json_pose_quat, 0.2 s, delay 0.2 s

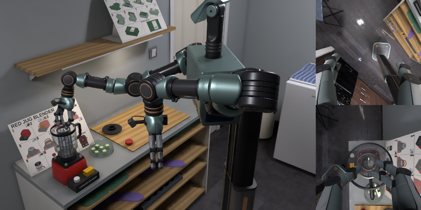R 730 -223 309, 23 22 -95, 72 -69 1, 24, tips 0 -24 146, 12 23 147, -12 10 141. L 314 327 506, 0 0 -100, 0 -100 0, 126, tips 0 75 145, 12 -74 147, -12 -74 147. Base. Camera 374 1247 1158, -7 -88 -46, -100 9 -2
{"right": {"position": [0.730, -0.223, 0.309], "rotation": [0.057, -0.907, -0.390, -0.149], "gripper": 0.024, "thumb": [0.000, -0.024, 0.146], "index": [0.012, 0.023, 0.147], "middle": [-0.012, 0.010, 0.141]}, "left": {"position": [0.314, 0.327, 0.506], "rotation": [0.000, -1.000, 0.000, 0.001], "gripper": 0.126, "thumb": [0.000, 0.075, 0.145], "index": [0.012, -0.074, 0.147], "middle": [-0.012, -0.074, 0.147]}, "base": [0.000, 0.000, 0.000]}

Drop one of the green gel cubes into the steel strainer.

{"right": {"position": [0.689, -0.240, 0.337], "rotation": [-0.008, -0.874, -0.452, -0.177], "gripper": 0.021, "middle": [-0.012, 0.004, 0.140]}, "left": {"position": [0.314, 0.326, 0.506], "rotation": [0.001, -1.000, 0.000, 0.001]}}
